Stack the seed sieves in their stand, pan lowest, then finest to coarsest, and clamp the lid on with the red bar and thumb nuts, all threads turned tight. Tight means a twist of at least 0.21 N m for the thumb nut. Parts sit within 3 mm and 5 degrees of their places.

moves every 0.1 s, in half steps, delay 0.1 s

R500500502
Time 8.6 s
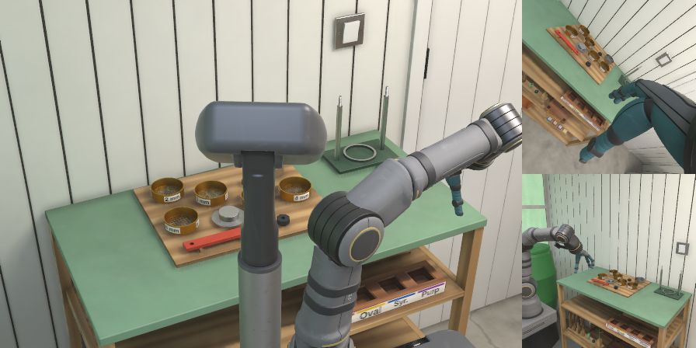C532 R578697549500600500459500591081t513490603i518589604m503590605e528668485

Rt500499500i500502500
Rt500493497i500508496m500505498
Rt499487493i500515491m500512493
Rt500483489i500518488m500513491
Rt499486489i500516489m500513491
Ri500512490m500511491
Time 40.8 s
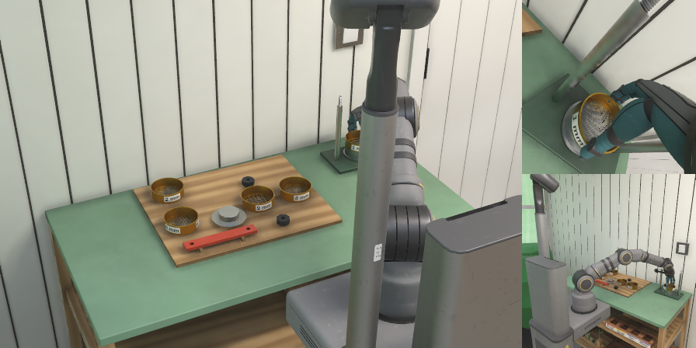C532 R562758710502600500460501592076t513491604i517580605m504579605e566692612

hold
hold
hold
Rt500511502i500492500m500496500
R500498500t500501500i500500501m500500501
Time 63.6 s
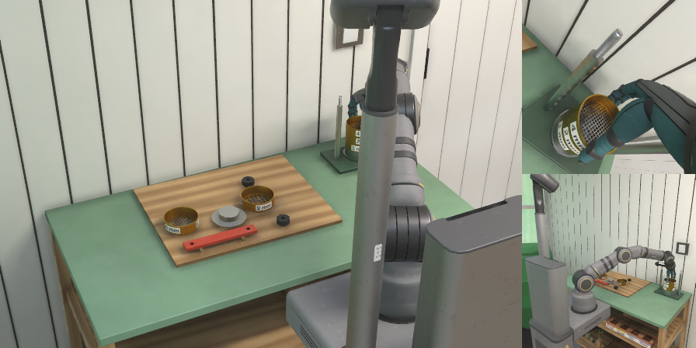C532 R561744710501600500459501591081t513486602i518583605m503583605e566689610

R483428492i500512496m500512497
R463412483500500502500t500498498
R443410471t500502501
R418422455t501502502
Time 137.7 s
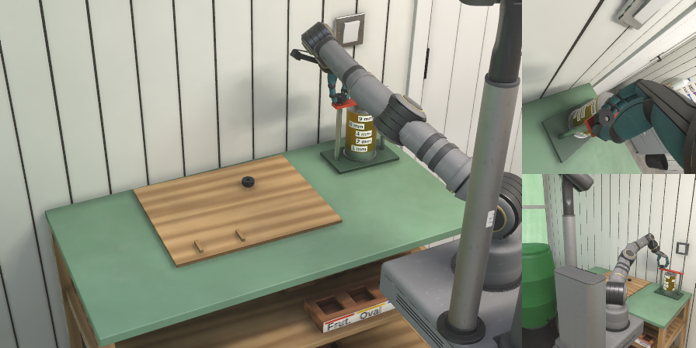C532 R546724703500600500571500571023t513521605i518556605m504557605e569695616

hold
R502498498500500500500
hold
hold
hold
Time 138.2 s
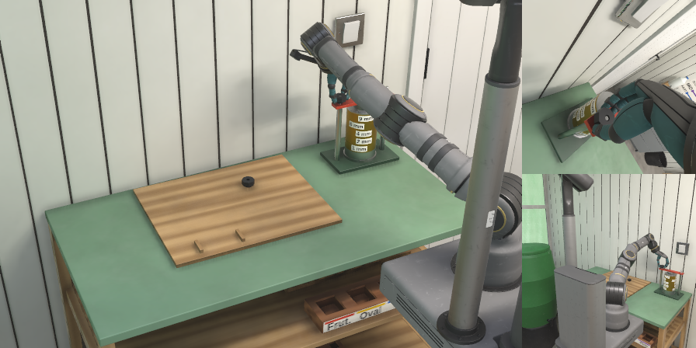C532 R546725703500600500571500570023t513521604i519556605m504557605e569695616

hold
R502496498500496502500t500507499i499495499m500497499
R504496499498492502500t500500501i500499500m500499500
R504496499498482502500t500499500i500501500m500501500
R502496498500470500500t500499500i500502500m500502500
R500498498500436500500t499499499i500502500m500503500
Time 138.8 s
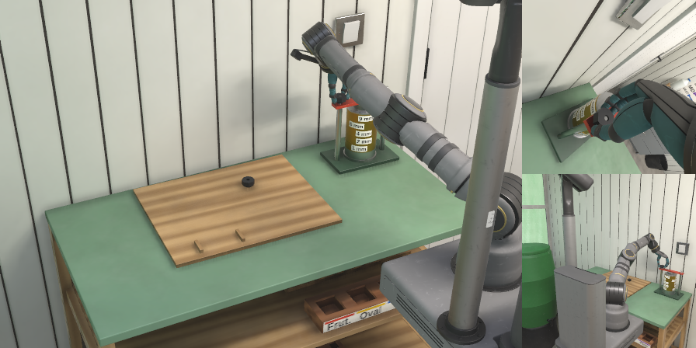C532 R547724703500600499567501574027t514519605i519558605m504558605e568692613

R500498498500402500500t499498499i500503500m500503500
R502500498500378500500t499493500i500507500m500507500
R503504497500366502500t499493500i499506500
R502504498502362502500t499496500
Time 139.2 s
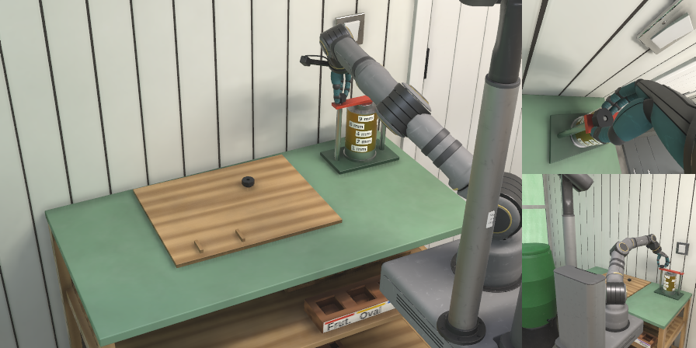C532 R547724702500600498506502600039t513513605i519564606m504565605e573677603

R500500498502362502500t500499500
R500494500503362503500
R498492500503362503500i500501500e571514575
R500492502503364505500e551548591
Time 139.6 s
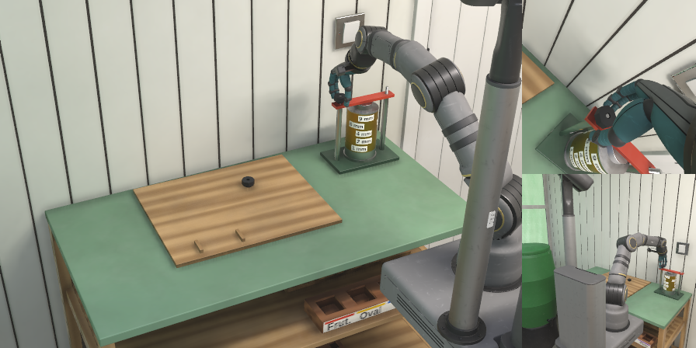C532 R547725702502600498439502579042t513512605i518565605m504566605e589671611

R498496502501368504500e536584604
R502498502499402506500
R504498501499444504500
hold
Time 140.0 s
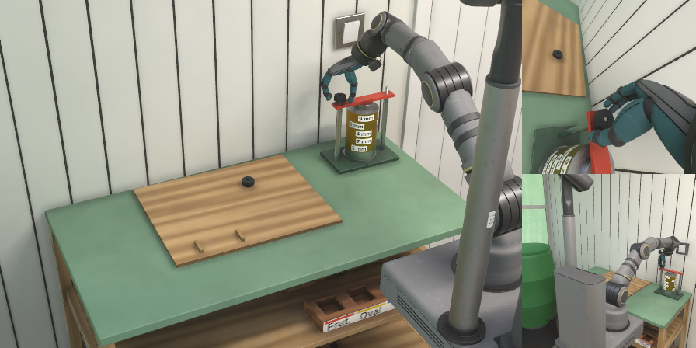C532 R546724702501600500402501521042t513512605i518566605m504566605e593683625

R500498498
hold
Rt500502500i500498500m500498500
R502500500500502502500t500508500i500493500m500492500
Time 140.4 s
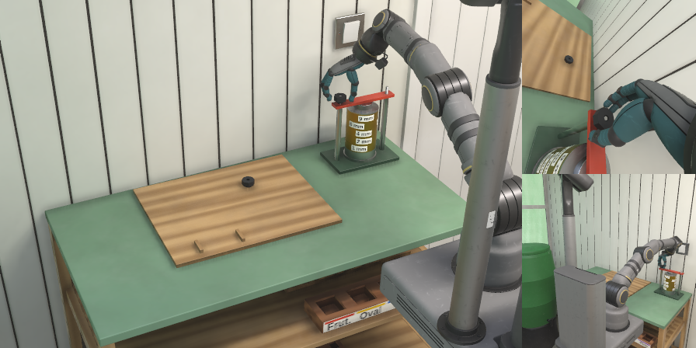C532 R547724702500600500401500516040t513513605i518565605m504565605e594684626

R502498500500506500500t500512500i500488500m500488500
R500498500500514500500t500512500i500487500m500487500
R500500500500526500500t500511500i500493500
R502500500500558500500t500504499i499497499m500499499
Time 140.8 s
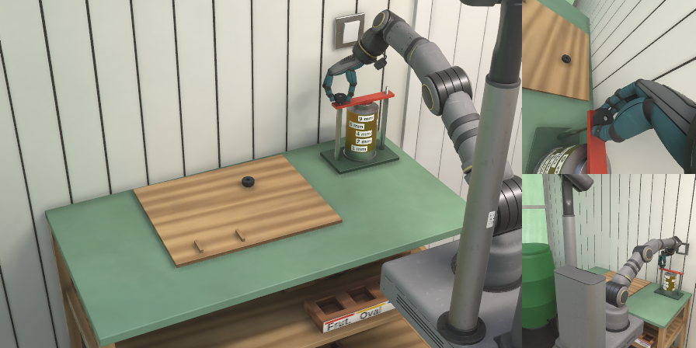C532 R546724702500600500404500527025t512519606i518557607m504557607e593681624

R502502500500594500500t501510497i499495498m500498498
R502500500500622498500t502514495i499491497m500496497
R500500500500634498500t503514496
R500500500500636500500t504515496i499488497m500493498e419490421
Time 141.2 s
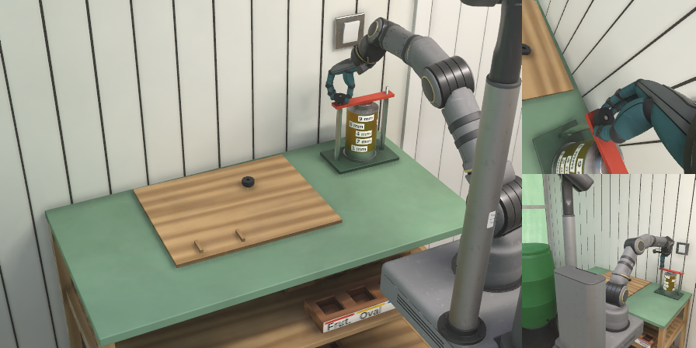C532 R547725702500600498444502583024t511521604i518558606m504557605e588671610

R500500500502638500500
R500498500502638498500
R500496502503636497500
R500496502503622497500
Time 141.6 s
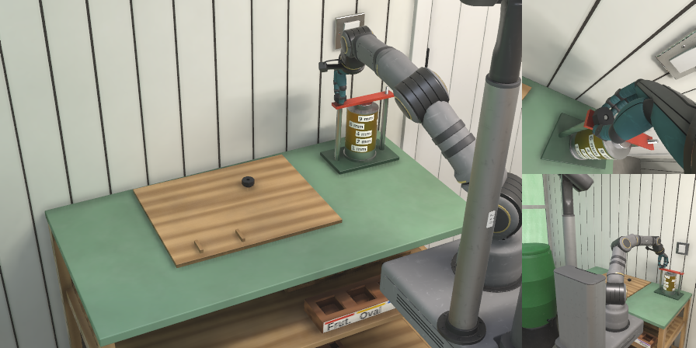C532 R547725702499600498513502599023t513521604i518557606m503556605e572678603

R500496502502604498500
R500496502502590498500
R500498500500572498500
R500500498500544498500
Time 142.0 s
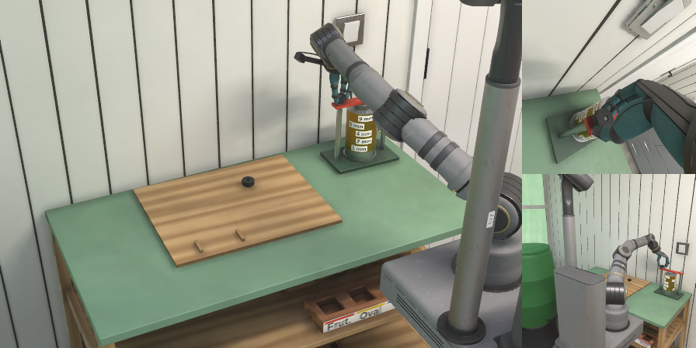C532 R547724703500600500568501574024t511520604i517556606m503556606e568692613

hold
R500498498
hold
Rt504512498i500492498m500496499
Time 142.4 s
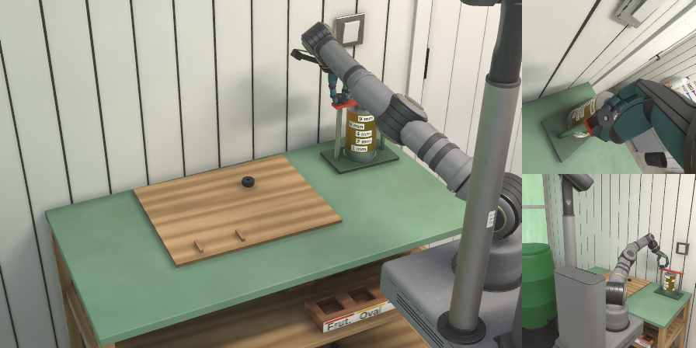C532 R547724702500600500571500571024t512520605i518557606m503556606e570695616

hold
Rt502506499i500496499m500498499
R500498500500496500500t500501500i500499500m500499500
R500498500500490500500t500499500i499500500m500501500
R500498500500480500500t500498500i499501500m500501500
R500498500500458500500t500498499i500501499m500502499
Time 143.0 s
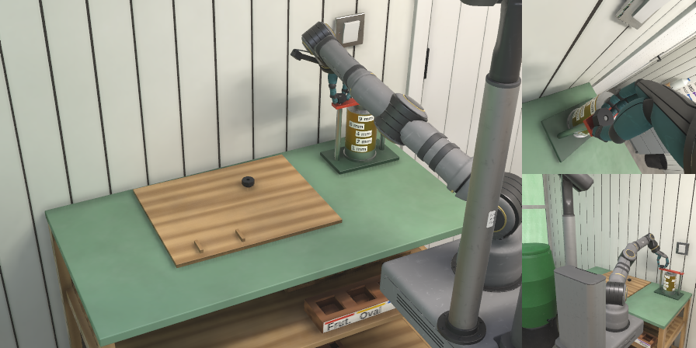C532 R547724703500600500568500573027t512519605i517559606m503557606e568693614

R500498500500424502500t500497499i500502499m500503499
R502500498500392502500t500493500i500508499m501509499
R503502497500374500500t501495501i500508500
R504504499502366500500t501497500i500505500m500505500e579414485
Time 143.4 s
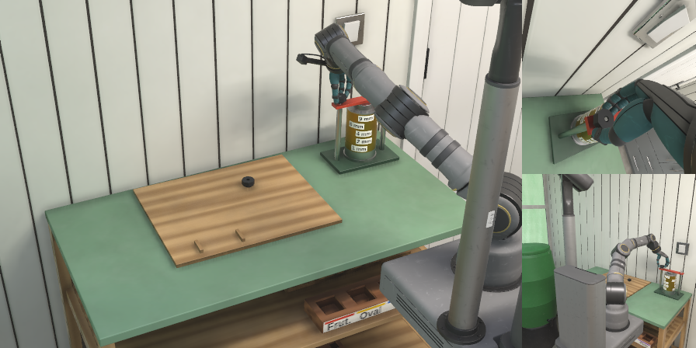C532 R546724702500600498517502598040t512513605i517565605m503565605e571678603

R502502500502364500500m500501500
R502498500502364502500i500499500
R502492500502362502500
R502492502501364504500
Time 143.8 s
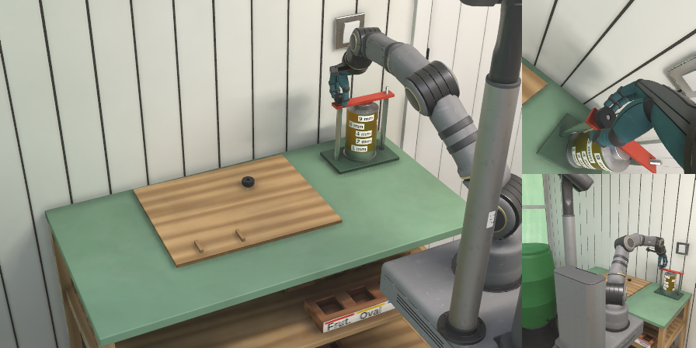C532 R546725702501600498449502586042t512512604i517566605m503567605e587671609

R502492502501366504500
R502496502501380506500
R506498501499420506500
R506500501499460504500
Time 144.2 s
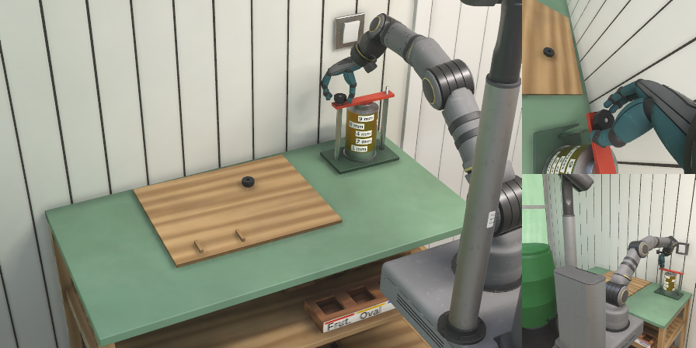C532 R546724702500600500402500522041t512512604i517566605m503567605e594682624

R504498499
hold
hold
R502500500500504500500t500503500i500497500m500497500
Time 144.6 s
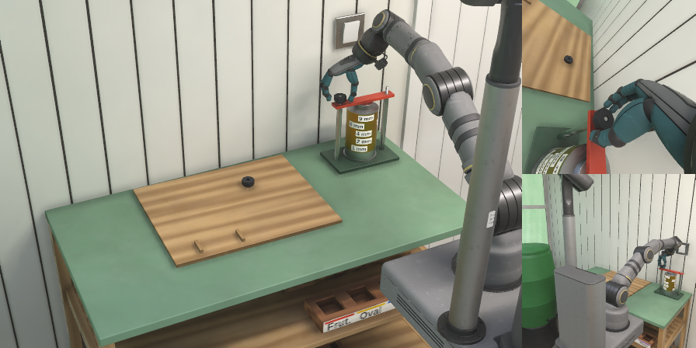C532 R546724702500600500401500516041t512512604i517566605m503567605e594684626

R502500502500508500500t500509500i500491500m500491500
R502498500500516500500t500512500i500488500m500488500
R502498500500530500500t500511500i500488500m500488500
R500498500500564500500t501500500i500498500m500499500e481442440
